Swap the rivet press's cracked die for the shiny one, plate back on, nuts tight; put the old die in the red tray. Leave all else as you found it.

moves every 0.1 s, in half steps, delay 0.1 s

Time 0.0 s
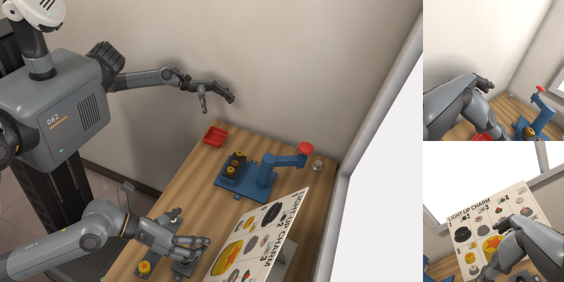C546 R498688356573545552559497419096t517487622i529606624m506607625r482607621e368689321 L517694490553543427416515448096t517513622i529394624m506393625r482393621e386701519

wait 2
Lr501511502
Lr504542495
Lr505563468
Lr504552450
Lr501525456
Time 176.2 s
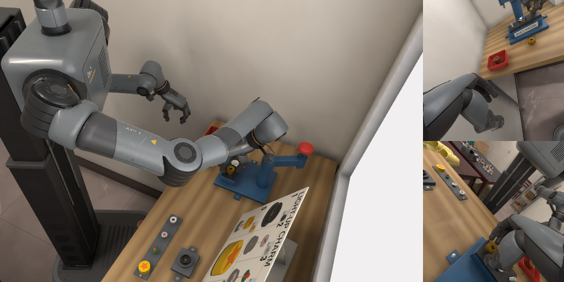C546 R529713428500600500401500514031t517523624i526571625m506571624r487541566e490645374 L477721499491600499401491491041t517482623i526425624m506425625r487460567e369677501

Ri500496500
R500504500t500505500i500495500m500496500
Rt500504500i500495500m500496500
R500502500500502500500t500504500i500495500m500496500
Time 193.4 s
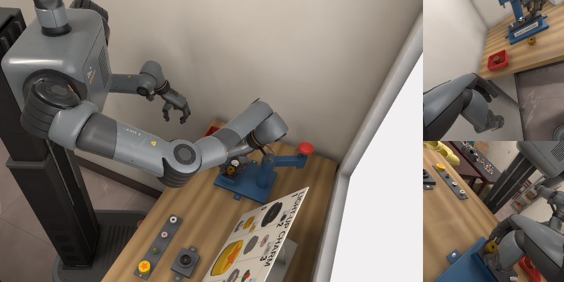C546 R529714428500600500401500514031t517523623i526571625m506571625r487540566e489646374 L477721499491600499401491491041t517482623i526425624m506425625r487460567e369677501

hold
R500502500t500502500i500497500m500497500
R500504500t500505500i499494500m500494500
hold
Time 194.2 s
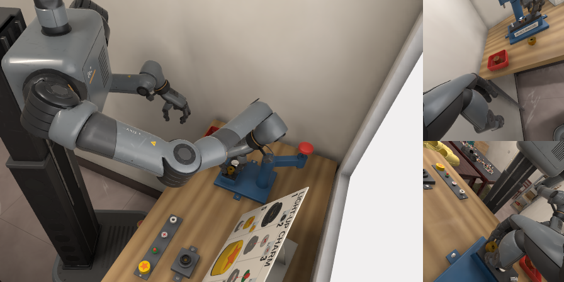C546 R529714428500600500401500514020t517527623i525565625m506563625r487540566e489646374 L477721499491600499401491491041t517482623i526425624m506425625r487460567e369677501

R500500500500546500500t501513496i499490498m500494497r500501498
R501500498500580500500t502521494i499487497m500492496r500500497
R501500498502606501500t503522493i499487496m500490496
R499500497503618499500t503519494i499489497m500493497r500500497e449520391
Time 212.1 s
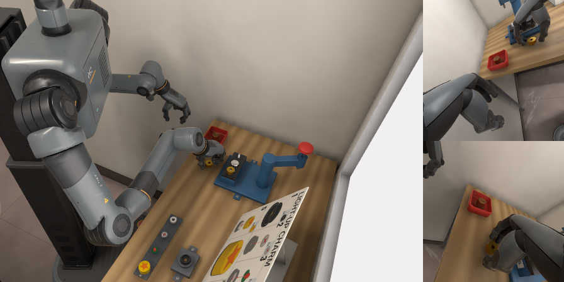C546 R512728447500600500578500562039t517519624i526574624m506575624r487540567e450680352 L477721499491600499401491491041t517482623i526425624m506425625r487460567e369677501

hold
Rt500505500i500496500m500495500
hold
Rt500505500i500496500
Rt500505500i500496500m500495500
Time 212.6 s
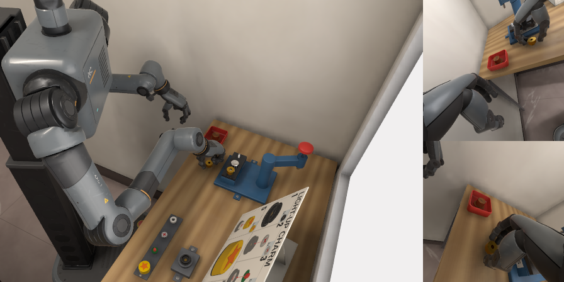C546 R512728446500600500578500562031t517523624i526571624m506571624r487540567e450680352 L477721499491600499401491491041t517482623i526425624m506425625r487460567e369677501

Rt500504500i500496500
Rt500504500i500496500m500495500
Rt500504500i500496500m500495500
Rt500505500i500496500m500495500
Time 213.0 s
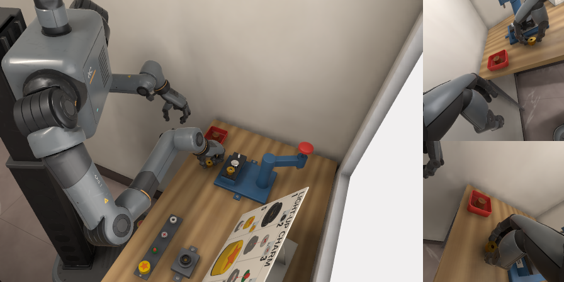C546 R512728446500600500578500562022t517527624i525567624m506565624r487540567e450680352 L477721499491600499401491491041t517482623i526425624m506425625r487460567e369677501

Rt500500499i500501500m500495500
Rt500509498i500497499m500497499r500500499
Rt501517495i499493498m500494497r500500497
Rt501518495i499492498
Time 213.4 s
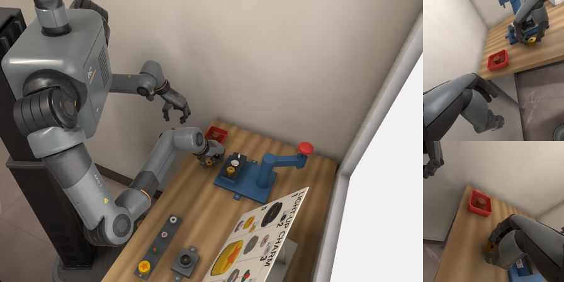C546 R512728446500600500578500562018t517529623i525566624m506562625r487540566e450680352 L477721499491600499401491491041t517482623i526425624m506425625r487460567e369677501

R500488500t502516495i499491498m500494497r500500497
R500462500m500493497r500500497
R502434501i499490497r500500497
R504414499r500500497
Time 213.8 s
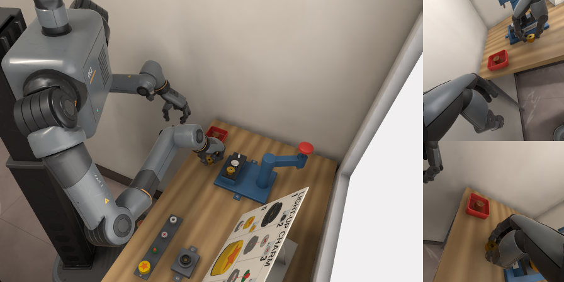C546 R512723446500600500578500562016t517531623i525566625m506562624r487540562e451679352 L477721499491600499401491491041t517482623i526425624m506425625r487460567e369677501

R513418500500484500500t502517495i499489497m500492497r500500497e541466487
R527440501500456500500t503519494i499488497
R542466500500430500500t503522492i499487496m500491496r500501498
R553486500500414500500r500501498
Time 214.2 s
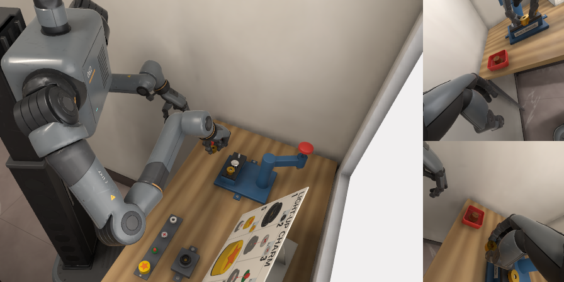C546 R516708447500600500564500577016t517531623i525566625m506562624r487540559e459672349 L477721499491600499401491491041t517482623i526425624m506425625r487460567e369677501

R559494502500408500500m500491496e581424511
R563494501500406500500t503521493r500501499e580436539
R564492504502406501500e574448566
R563492503502406501500e569456592
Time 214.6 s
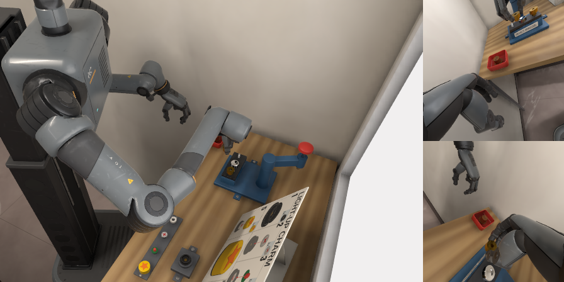C546 R528707446500600499501501600016t517531623i525566625m506562624r487542557e475657350 L477721499491600499401491491041t517482623i526425624m506425625r487460567e369677501

R551498505502420501500e555464596
R532506505500444500500
R516512502500470500500
R507512498500488500500
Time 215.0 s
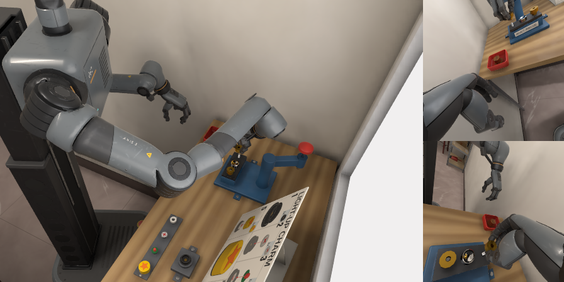C546 R537707448499600500452500588016t517531623i525565625m506562624r487542557e487650368 L477721499491600499401491491041t517482623i526425624m506425625r487460567e369677501

R501508498t503518494i499488496m500492497r500501499
Rt502514496i499490497m500494498
hold
Rt502515496
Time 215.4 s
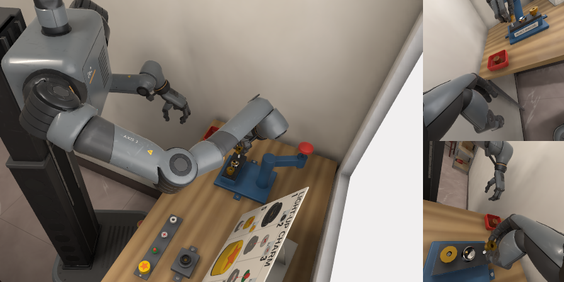C546 R538709447499600500449500586016t517530623i525565625m506562624r486543556e487649371 L477721499491600499401491491041t517482623i526425624m506425625r487460567e369677501

hold
R501500498
hold
hold
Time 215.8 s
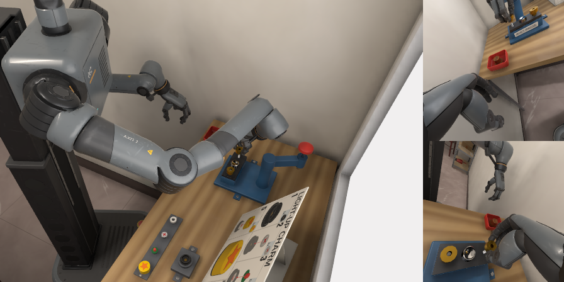C546 R538709447499600500450500586016t517530623i525565625m506562624r486543556e487649371 L477721499491600499401491491041t517482623i526425624m506425625r487460567e369677501

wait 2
R502502501501500498500
R506506502501502498500
R504508501
R501508503
